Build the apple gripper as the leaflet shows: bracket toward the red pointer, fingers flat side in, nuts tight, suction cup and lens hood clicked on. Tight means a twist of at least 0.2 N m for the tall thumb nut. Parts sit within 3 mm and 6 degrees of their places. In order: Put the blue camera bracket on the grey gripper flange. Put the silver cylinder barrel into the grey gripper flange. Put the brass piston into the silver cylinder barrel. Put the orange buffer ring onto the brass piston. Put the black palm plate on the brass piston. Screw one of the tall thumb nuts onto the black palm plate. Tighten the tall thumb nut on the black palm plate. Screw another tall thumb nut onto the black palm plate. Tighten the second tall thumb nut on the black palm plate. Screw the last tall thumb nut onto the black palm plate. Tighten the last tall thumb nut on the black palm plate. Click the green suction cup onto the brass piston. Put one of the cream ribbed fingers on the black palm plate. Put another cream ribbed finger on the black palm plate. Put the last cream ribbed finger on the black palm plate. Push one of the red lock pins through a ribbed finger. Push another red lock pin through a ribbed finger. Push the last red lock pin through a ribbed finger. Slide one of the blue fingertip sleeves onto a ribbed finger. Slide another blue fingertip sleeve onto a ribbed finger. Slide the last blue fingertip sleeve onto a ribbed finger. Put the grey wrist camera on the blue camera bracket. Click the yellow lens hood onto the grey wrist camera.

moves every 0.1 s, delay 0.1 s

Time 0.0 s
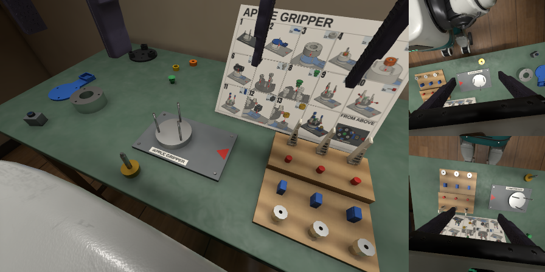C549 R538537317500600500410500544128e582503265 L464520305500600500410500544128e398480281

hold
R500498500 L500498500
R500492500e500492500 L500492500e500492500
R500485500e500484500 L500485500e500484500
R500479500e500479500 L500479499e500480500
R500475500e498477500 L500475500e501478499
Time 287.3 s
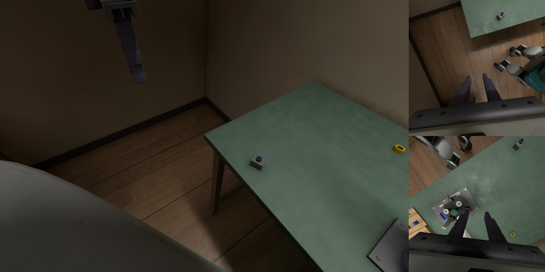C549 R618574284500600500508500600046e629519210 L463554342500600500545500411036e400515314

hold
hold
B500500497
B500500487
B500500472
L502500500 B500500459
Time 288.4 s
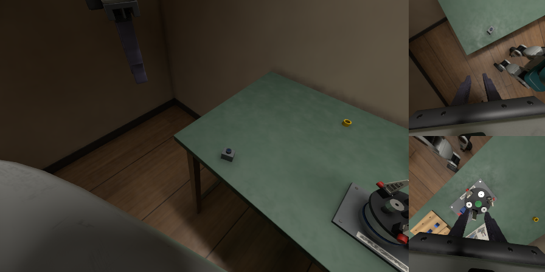C549 R618574284500600500508500600046e629519210 L464554342500600500545500411036e400515314

B500500432
L500500500 B500500437
R499500500 B500500446
B500500457
L499500500 B500500470
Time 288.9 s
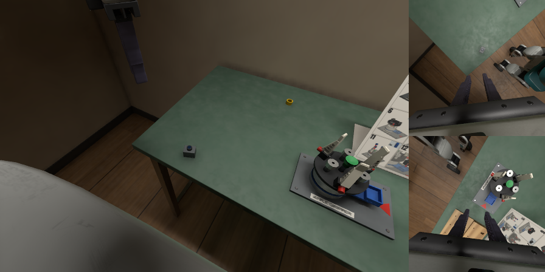C549 R618574284500600500508500600046e629519210 L464554342500600500545500411036e400515314

R499500501 B500500485
R499500502 L498500500
hold
hold
hold
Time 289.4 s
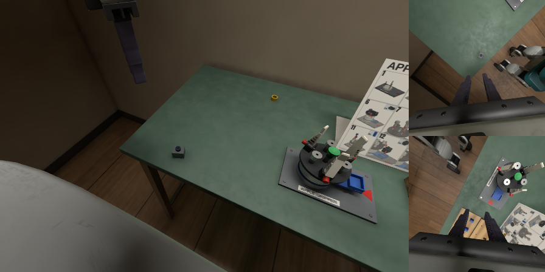C549 R618574284500600500508500600046e629519211 L463554342500600500545500411036e400515314

hold
R508508498500503500500
R516517497500506500500
R524525495500508500500
R530530494500510500500
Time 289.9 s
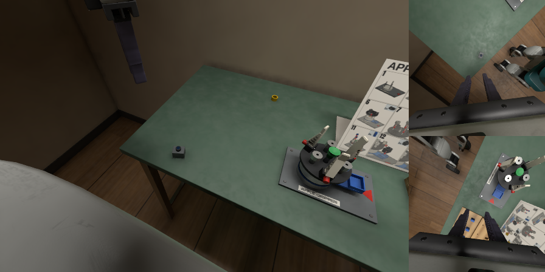C549 R622577283500600500513500599046e629521209 L463554342500600500545500411036e400515314

R532533493500511500500
R532533494500511500500
R531534494500511500500
R530535494500510499500
R528535495501509499500
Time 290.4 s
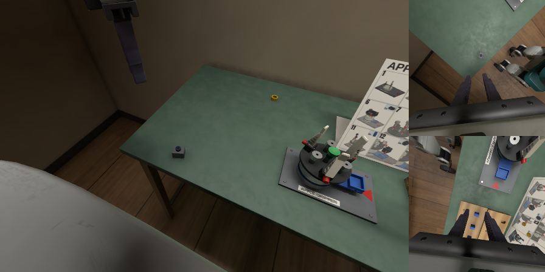C549 R639595280499600499533501595046e630528206 L463554342500600500545500411036e400515314

R523535496501508500500
R514530497500505500500
R505523499500502499500e500504503
R501512499
R500503500
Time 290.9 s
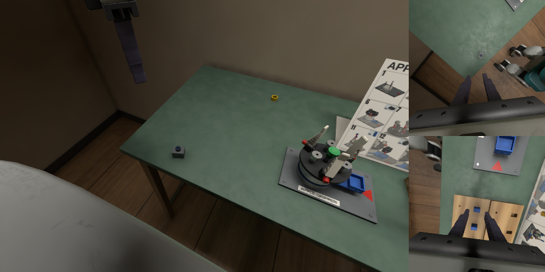C549 R649613278499600499544501590046e631533207 L463554342500600500545500411036e400515314

hold
hold
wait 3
R499499501
hold
R500500500
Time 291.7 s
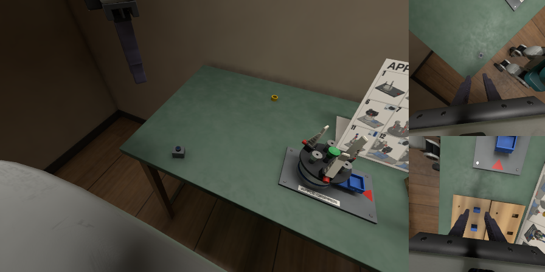C549 R649614278500600500544500590046e631533206 L463554342500600500545500411036e400515314

hold
hold
R500509500
R499519500
R499522500
R499519500
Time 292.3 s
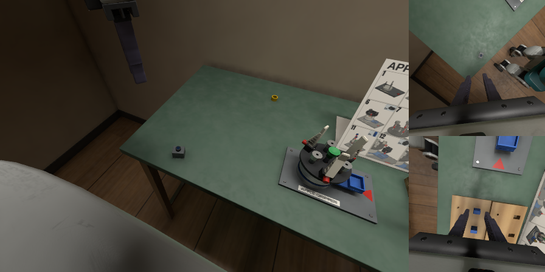C549 R648618278500600500544500590046e631534207 L463554342500600500545500411036e400515314

R499511500
hold
hold
R500500500500500500460
R501500500500501500460
R500500500500500500460
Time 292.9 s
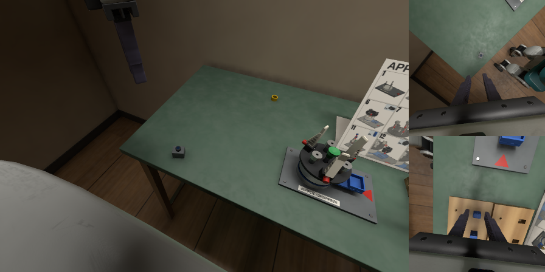C549 R648623278500600500543500590046e631536208 L463554342500600500545500411036e400515314

R500500500500500500500
R500500500500500500462
hold
R500498500
R500490500
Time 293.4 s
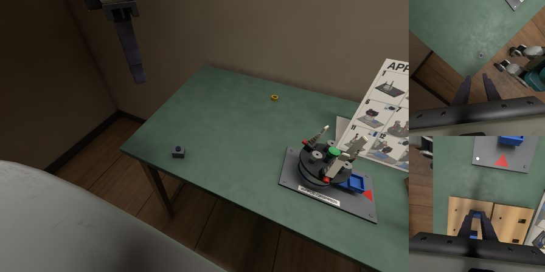C549 R648623278500600500544500590022e631536208 L463554342500600500545500411036e400515314

R500481500
R500473500
R499468501
R496460503500501500500
R491454507500502500500e499483503
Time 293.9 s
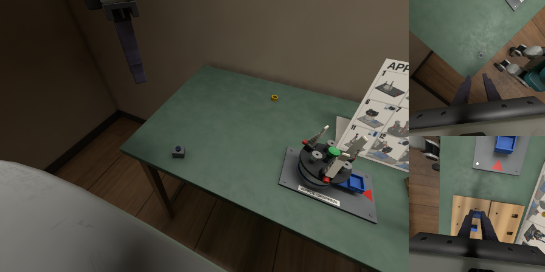C549 R648611278500600500544500590022e631533206 L463554342500600500545500411036e400515314

R482456514499504500500
R474462520499506500500
R468470525500507500500
R463478528500508501500
R460484531500508501500
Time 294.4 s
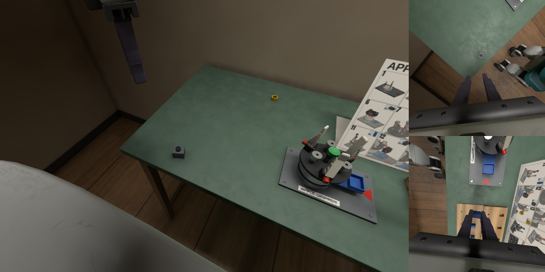C549 R637590287501600500552500586022e629525212 L463554342500600500545500411036e400515314

R460486532500508500500
R460486532500509500500e488487532
R460486531500509500500e486487532
R460486531501508500500e484488533
R461487531501508500500
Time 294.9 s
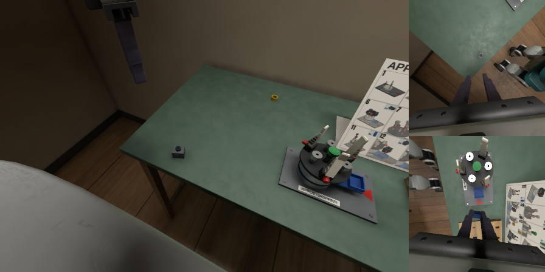C549 R615581304500600499565500576022e623519230 L463554342500600500545500411036e400515314

R460487532500509501500
R460487532500509501500
R460488532501508500500
R461490531501508499500
R464496528501508500500
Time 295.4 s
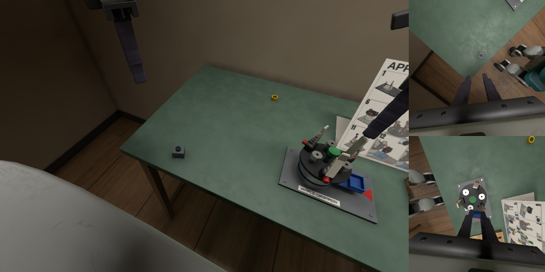C549 R592574321500600499577501564022e610514249 L463554342500600500545500411036e400515314

R469504524501507500500
R482513515
R493517505
R499512501
R501504500
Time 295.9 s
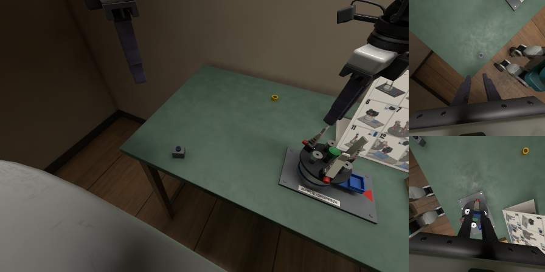C549 R579577331500600500583500556022e600515260 L463554342500600500545500411036e400515314

hold
hold
R500503500
R500506500
R500507499
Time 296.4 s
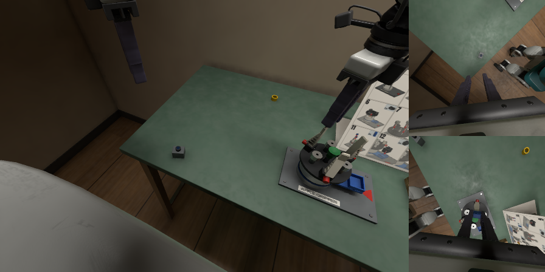C549 R579579332500600500582500557022e601516260 L463554342500600500545500411036e400515314

R500505500
R500503500
hold
hold
hold
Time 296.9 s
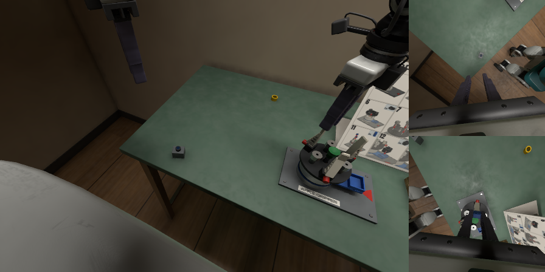C549 R579581331500600500582500557022e601517260 L463554342500600500545500411036e400515314

R500506500
R500512500
R500512500
R500507500
R500503500
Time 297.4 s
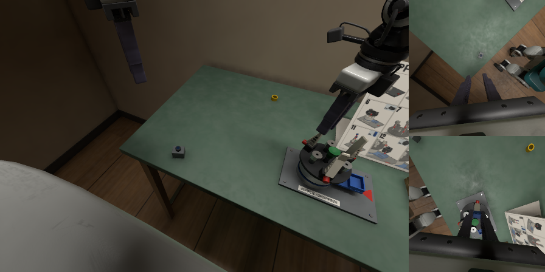C549 R579585331500600500582500557022e601519260 L463554342500600500545500411036e400515314

hold
hold
R500502500499500500524
hold
R500502500500500500500
hold
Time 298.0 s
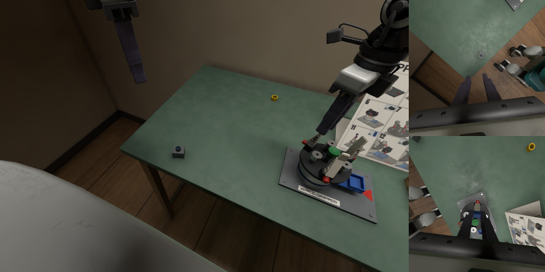C549 R579585332500600500583500557022e601519260 L463554342500600500545500411036e400515314

hold
hold
R500497500
R500487500
R502478498
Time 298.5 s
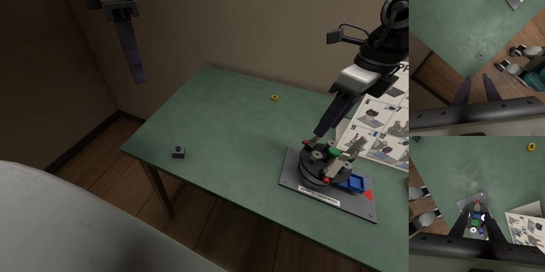C549 R579585331500600500583500556046e601519260 L463554342500600500545500411036e400515314

R512479491500498500500
R524485483500496500500
R535495475500494501500e525495474
R541504471500493501500
R542509469500492500500
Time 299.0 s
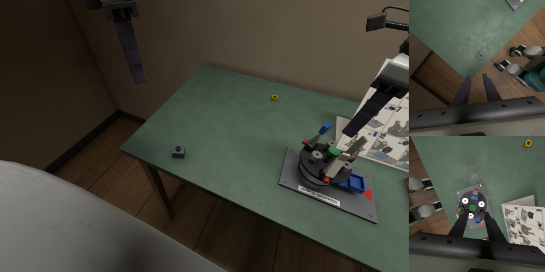C549 R591577323500600500578500562046e608515252 L463554342500600500545500411036e400515314

R542510469499492500500
R542510470499493500500
R542511470499493500500
R542511469499493500500
R542510469500493499500
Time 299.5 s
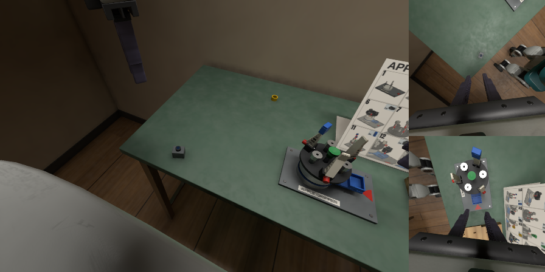C549 R614583306499600500568500573046e622519233 L463554342500600500545500411036e400515314

R542510469500493499500
R542510470499492500500e509506471
R543511470499492500500e507506473
R542511470500493500500e506507475
R542511469500493500500e505507477
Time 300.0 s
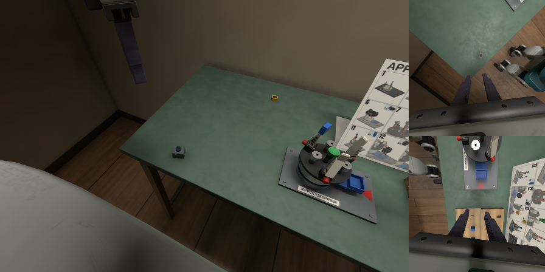C549 R638589289500600500557500582046e629524216 L463554342500600500545500411036e400515314

R542511469500493499500
R540516471500493499500
R537523473499494500500
R530533478499495500500
R522540485500496499500
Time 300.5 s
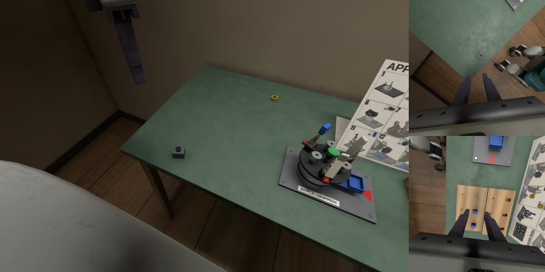C549 R660599273499600500546501589046e630529205 L463554342500600500545500411036e400515314

R512536492
R504528497
R500515500
R500505501
R500500500
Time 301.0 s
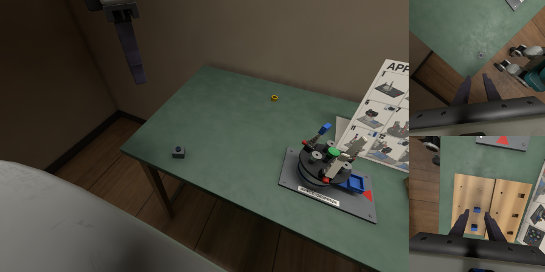C549 R664614270500600500544500590046e631534204 L463554342500600500545500411036e400515314

hold
R500501500
R499509501
R498518501
R499521500
R500519500
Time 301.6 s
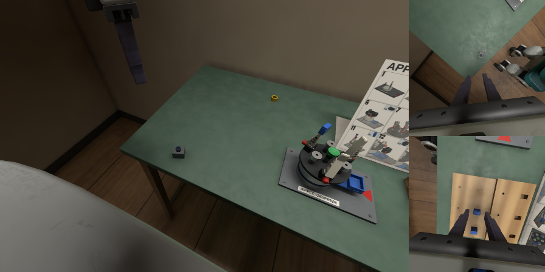C549 R664619270500600500544500590046e631536205 L463554342500600500545500411036e400515314

R500511500
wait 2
R500500500500500500460
R500500500500500500460
R500500500500500500460
hold
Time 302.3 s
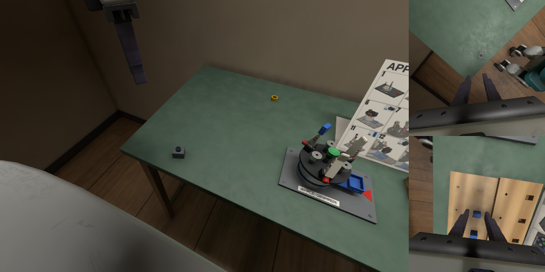C549 R664623270500600500544500590046e631538206 L463554342500600500545500411036e400515314

R500500500500500500460
R500500500500500500477
R500498500
R500490500
R499482501
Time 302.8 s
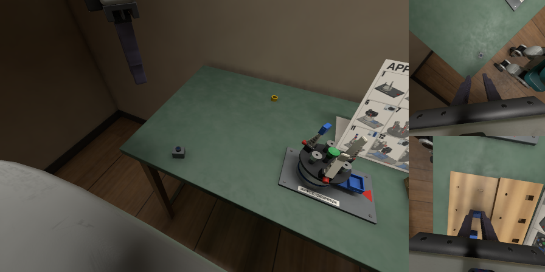C549 R664623270500600500544500590022e631537206 L463554342500600500545500411036e400515314

R496476502500498500500e500489498 Le501500500
R491473504500495500500
R479471510500489500500
R468472515499482501500
R461474519499479501500
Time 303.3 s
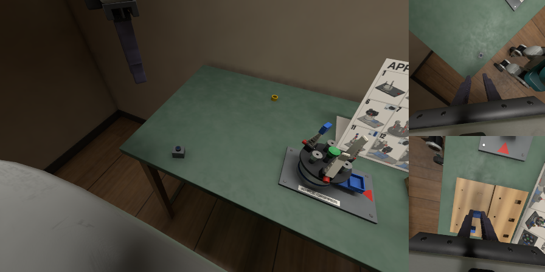C549 R659609273501600501536499593022e631532203 L463554342500600500545500411036e400515314

R458477520500478500500
R458479520500477500500
R458479520500477501500
R458480520499477501500e497488518
R457480521500477501500
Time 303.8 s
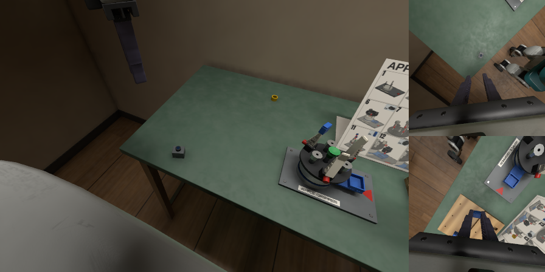C549 R637596283501600500493500600022e630528208 L463554342500600500545500411036e400515314

R457479521500477501500
R457479520500477501500
R458480520500478500500
R458480521500478500500
R458479521500477500500
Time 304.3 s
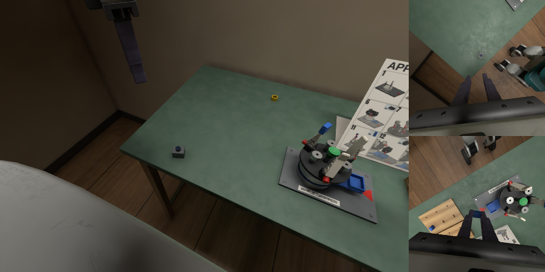C549 R613585295500600500451500587022e627522221 L463554342500600500545500411036e400515314

R458479520500477501500e486485529
R457481520500477501500
R458483520500477500500
R462491518500480500500
R469499515500483501500
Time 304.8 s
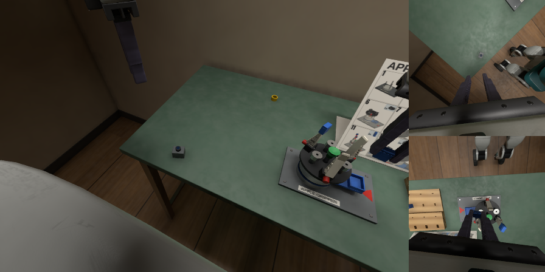C549 R589574306501600500418501557022e619515238 L463554342500600500545500411036e400515314

R482510509501490501500
R494517504
R499512501
R500504500500500500500
hold
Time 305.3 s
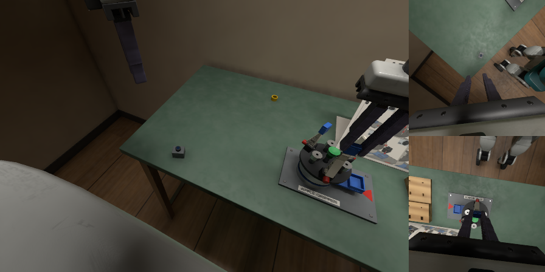C549 R580578310500600500410500544022e615517244 L463554342500600500545500411036e400515314

hold
R501503500
R501506500
R500506500
R500505500
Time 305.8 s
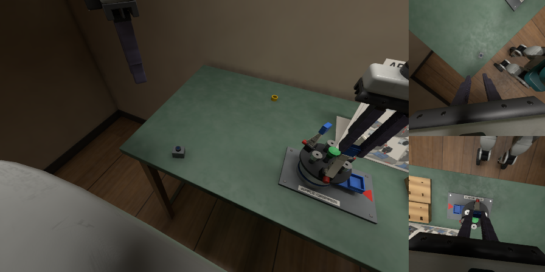C549 R580579310500600500410500543022e616518244 L463554342500600500545500411036e400515314

R500503499500499500500
hold
hold
hold
R500506501
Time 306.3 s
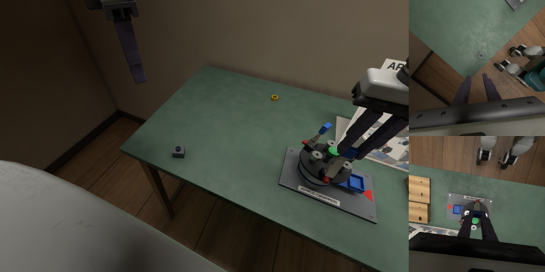C549 R580581310500600500410500543022e616518244 L463554342500600500545500411036e400515314

R500512500
R500512500
R500507500
R500503500
hold
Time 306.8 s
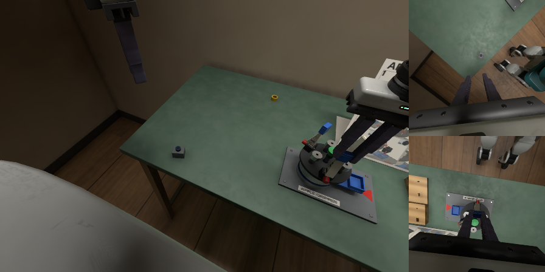C549 R580585310500600500410500543022e616520244 L463554342500600500545500411036e400515314

hold
R500502500499500500524
hold
R500502499500500500500
hold
hold
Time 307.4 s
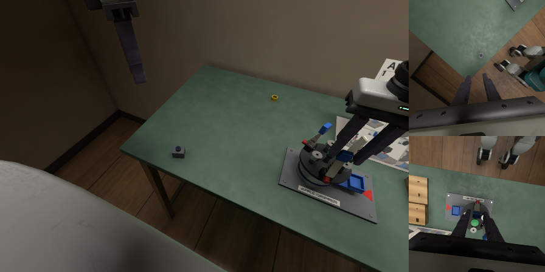C549 R580585310500600500410500543047e616521244 L463554342500600500545500411036e400515314

hold
R500497500
R501487500
R503478499500502500500
R514480494500507500500e504489489
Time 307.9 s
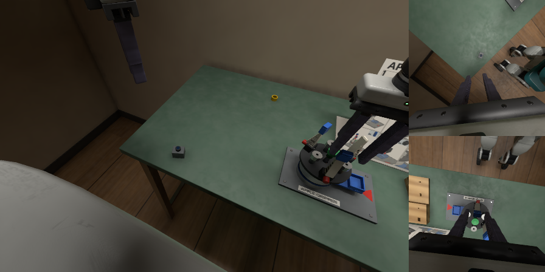C549 R581582310500600500410500543046e616520244 L463554342500600500545500411036e400515314

R528488486500513500500
R540498481500518500500
R546506478500520500500
R547511477500521500500
R547512477499522500500
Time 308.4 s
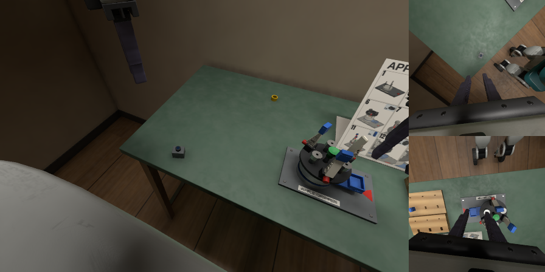C549 R600579301500600501427500568046e623518232 L463554342500600500545500411036e400515314

R548512477499522500500e510505471
R547512477500521500500
R547512478500521500500
R547513477500521499500
R547513477500522499500
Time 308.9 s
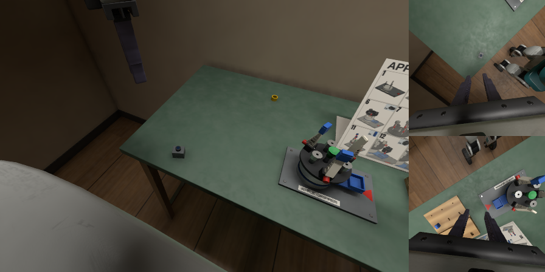C549 R626586288499600500461500592046e629523215 L463554342500600500545500411036e400515314

R547512478500522499500
R548512478500521500500
R548512477500521500500
R547512477499521499500
R547513478499521499500e500503495
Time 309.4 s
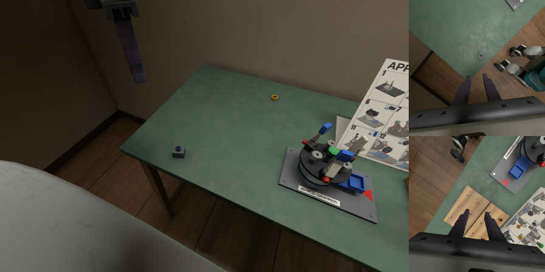C549 R653593276499600500501500600046e630528204 L463554342500600500545500411036e400515314

R547515478500521499500e500503497
R545517479500521499500e500503502
R540525481500519499500
R533532485500515499500
R520532491500508499500
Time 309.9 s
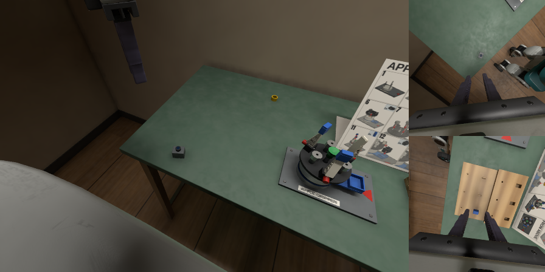C549 R677604264499600500539500592046e631531205 L463554342500600500545500411036e400515314

R508527497500503499500
R502516500
R500505501
hold
hold
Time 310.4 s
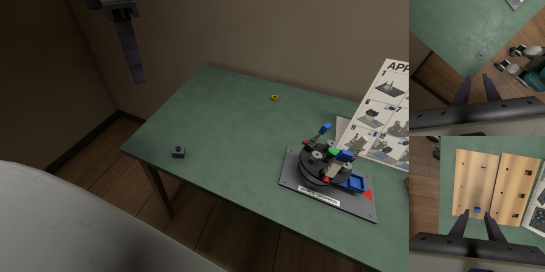C549 R680614263500600500543500590046e631535208 L463554342500600500545500411036e400515314

R499509501
R498519501
R499522501
R500518500
R500511500
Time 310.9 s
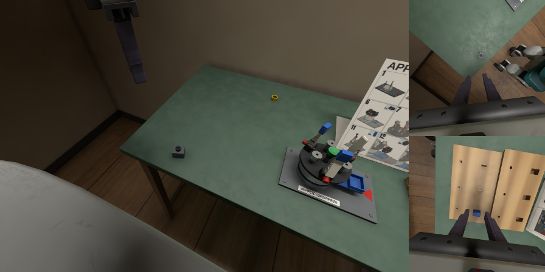C549 R680621263500600500543500590046e630537209 L463554342500600500545500411036e400515314

hold
hold
hold
R500500500501500500460
R500500500501500500460
R500500499500500500460
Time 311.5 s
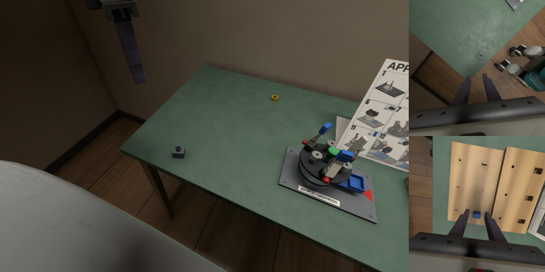C549 R680623263500600500543500590046e630538209 L463554342500600500545500411036e400515314

hold
R500500500500500500460
R500500500500500500477
hold
hold
R500494500
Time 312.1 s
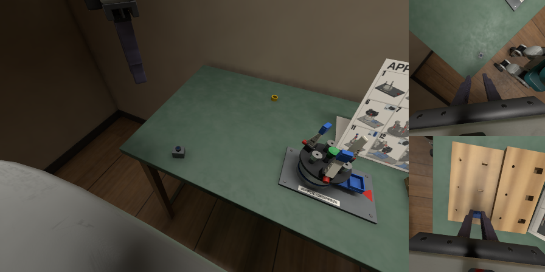C549 R680623263500600500543500590022e630538209 L463554342500600500545500411036e400515314

R500485500
R498477502
R493472505500499500500
R483471512499497500500
R472472520499495500500
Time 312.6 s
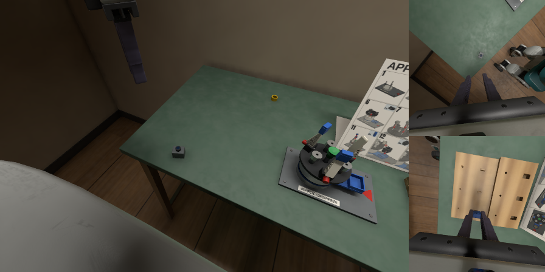C549 R678612265501600500542499591022e631535206 L463554342500600500545500411036e400515314

R464474527500493501500
R461476529500493501500
R460479529500493501500e498488509
R459480530500492501500
R459480530500492501500
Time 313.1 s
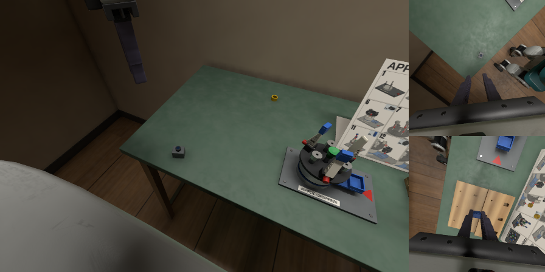C549 R657598279500600500530500595022e630529208 L463554342500600500545500411036e400515314

R459480530500493500500
R460479530500493500500
R460480529500492501500
R459480530500492501500
R459480530500493500500
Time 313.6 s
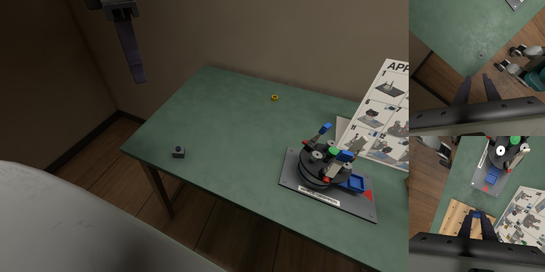C549 R634587296500600500516500599022e628524220 L463554342500600500545500411036e400515314

R460479530500493500500e487485529
R460480529500493500500
R460480530501492500500
R459481530501492501500
R461486528500493501500
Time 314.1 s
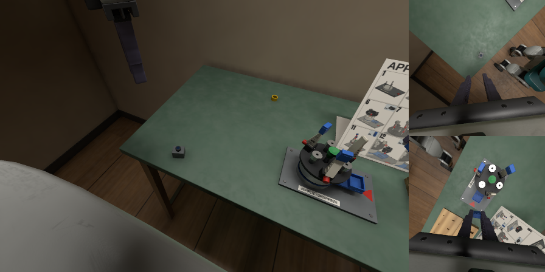C549 R612576312501600500501500600022e620517236 L463554342500600500545500411036e400515314

R465494526500494500500
R475504519500495500500
R488514510
R497516503
R500509500501500500500
